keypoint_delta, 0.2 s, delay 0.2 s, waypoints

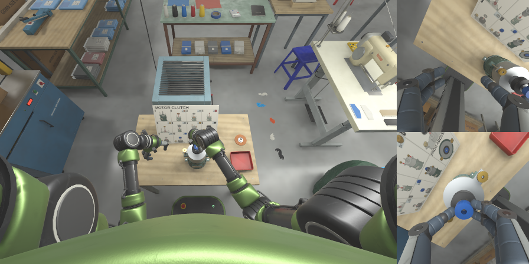R -10 832 335, 0 100 1, 68 1 -73, 27, tips 0 -22 146, 12 23 147, -12 22 147. L -212 785 281, 0 100 0, 87 0 50, 66, tips 0 42 145, 12 -41 147, -12 -41 147. Base. Head 0 63. Camera 1824, 0 89 45, 100 0 0

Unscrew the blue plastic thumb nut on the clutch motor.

R499502500505500465498499531t500521490i500482494m500482494 L500500500499501500499500501t500500500i500500500m500500500 B500500500
